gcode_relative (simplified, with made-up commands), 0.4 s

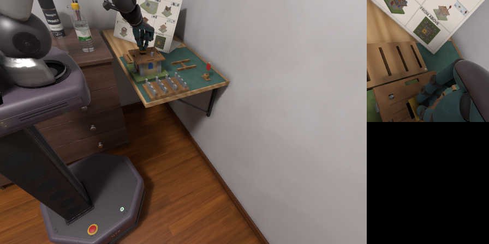R 469 167 918, 0 0 -100, 87 49 0, 3, tips 15 36 124, 24 52 125, 6 55 125, -10 42 58, -22 41 53. Base. Camera 68 -573 1293, 48 49 -73, 77 -63 9

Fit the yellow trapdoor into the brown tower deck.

G91 G1 X-1.9 Y-0.4 Z-4.9 A-0.9 B-0.5 C-1.5 S0.0
